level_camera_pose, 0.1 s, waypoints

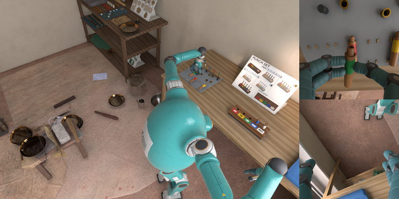R 537 1068 361, 0 100 0, -19 0 98, 126, tips 0 -75 146, 12 74 147, -12 74 147. L 408 1226 1396, -9 100 -2, 47 2 -88, 11, tips 0 15 130, 12 -13 130, -12 -13 131. Base. Camera 1306, 0 75 66, 100 0 0
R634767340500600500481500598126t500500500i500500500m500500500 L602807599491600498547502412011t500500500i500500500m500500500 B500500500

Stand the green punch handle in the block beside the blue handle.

L612802584503600501534500406000t500488492i500509496m500511494
